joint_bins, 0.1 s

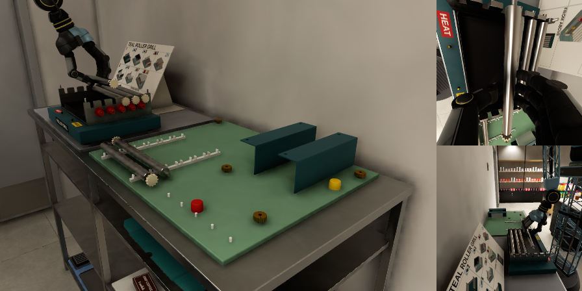R joints -12 63 9 123 47 -33 -10, 583 118 189, 35 -19 -92, 87 -31 39, 20, tips 0 -22 175, 30 21 178, 0 21 178, -30 21 178. Torso joints 973. Base. Camera -227 -853 384, 81 47 -36, 50 -86 0

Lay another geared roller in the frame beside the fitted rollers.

127 129 128 127 129 128 128 8 128 128 128 128 128 128 128 128 128 128 128 128 128 128 128 128
